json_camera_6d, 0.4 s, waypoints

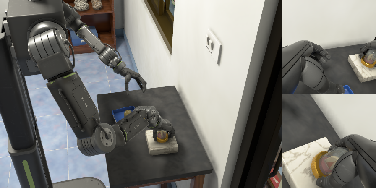R 88 178 1452, -2 78 62, 83 -33 44, 50, tips 10 8 104, 17 70 106, 3 70 105, -10 65 102, -23 67 92. L -23 -13 1529, 17 98 -6, -97 15 -19, 60, tips 13 -3 105, 17 -75 106, 3 -76 105, -11 -76 103, -23 -77 91. Base. Camera 1088, 0 -79 -62
{"right": {"position": [0.088, 0.178, 1.452], "rotation": [-0.553, -0.525, 0.647, 0.833, -0.332, 0.442], "gripper": 0.050, "thumb": [0.010, 0.008, 0.104], "index": [0.017, 0.070, 0.106], "middle": [0.003, 0.070, 0.105], "ring": [-0.010, 0.065, 0.102], "little": [-0.023, 0.067, 0.092]}, "left": {"position": [-0.023, -0.013, 1.529], "rotation": [0.174, -0.094, -0.980, -0.970, 0.153, -0.187], "gripper": 0.060, "thumb": [0.013, -0.003, 0.105], "index": [0.017, -0.075, 0.106], "middle": [0.003, -0.076, 0.105], "ring": [-0.011, -0.076, 0.103], "little": [-0.023, -0.077, 0.091]}, "base": [0.000, 0.000, 0.000]}

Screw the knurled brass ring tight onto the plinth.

{"right": {"position": [0.090, 0.179, 1.451], "rotation": [0.377, -0.567, 0.732, 0.926, 0.235, -0.296], "gripper": 0.035, "thumb": [0.015, 0.035, 0.099], "index": [0.017, 0.056, 0.104], "middle": [0.004, 0.063, 0.104], "ring": [-0.010, 0.065, 0.102], "little": [-0.023, 0.067, 0.092]}, "left": {"position": [-0.023, -0.014, 1.531], "rotation": [0.175, -0.096, -0.980, -0.970, 0.153, -0.188], "gripper": 0.061, "thumb": [0.013, -0.002, 0.105], "index": [0.017, -0.076, 0.106], "middle": [0.003, -0.076, 0.105], "ring": [-0.011, -0.076, 0.103], "little": [-0.023, -0.077, 0.091]}, "base": [0.000, 0.000, 0.000]}
